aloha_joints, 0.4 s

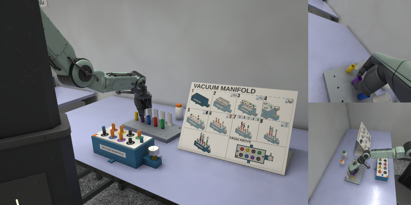R joints 57 29 50 23 -43 -36, 510 -529 64, 6 -4 -100, 84 -54 7, 3, tips 19 40 148, 22 71 150, 8 53 80, -14 49 72. Torso joints 806. Base. Camera -722 -107 545, 88 -35 -31, -39 -92 -6
[0.997, 0.507, 0.877, 0.403, -0.753, -0.632, 0.03, 0.019, 0.040, 0.148, 0.022, 0.071, 0.150, 0.008, 0.053, 0.080, -0.014, 0.049, 0.072, 0.806, 0.000, 0.000, 0.000]

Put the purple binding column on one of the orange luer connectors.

[1.011, 0.413, 1.153, 0.350, -0.924, -0.555, 0.00, 0.021, 0.057, 0.143, 0.024, 0.056, 0.145, 0.008, 0.053, 0.077, -0.014, 0.050, 0.068, 0.806, 0.000, 0.000, 0.000]
